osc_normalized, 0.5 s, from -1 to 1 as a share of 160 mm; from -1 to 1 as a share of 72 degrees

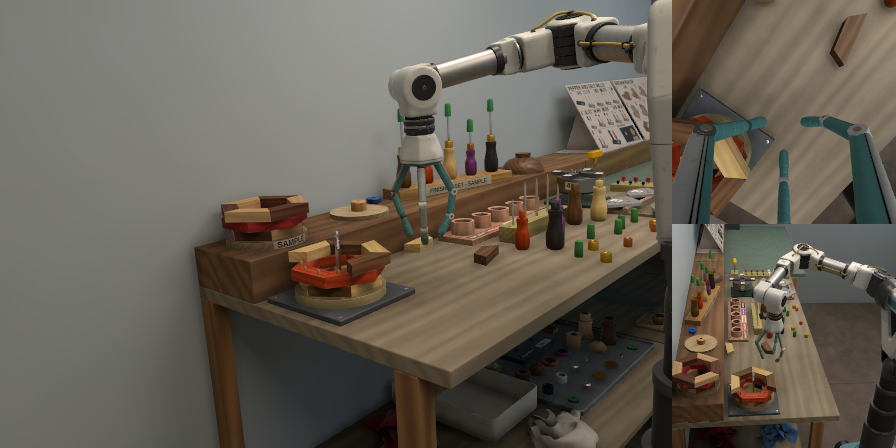R 519 -184 108, 2 -6 -100, -100 1 -2, 59, tips 0 -36 200, 31 18 199, -31 18 199. Base. Camera -87 833 403, 62 -75 -22, -78 -62 -7

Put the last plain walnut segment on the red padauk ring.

[-0.140, -0.799, -0.227, 0.002, 0.010, 0.073, 0.32, 0.000, 0.000, 0.000, 0.000, 0.000, 0.000, 0.000, 0.000, 0.000, 0.000, 0.000, 0.000]
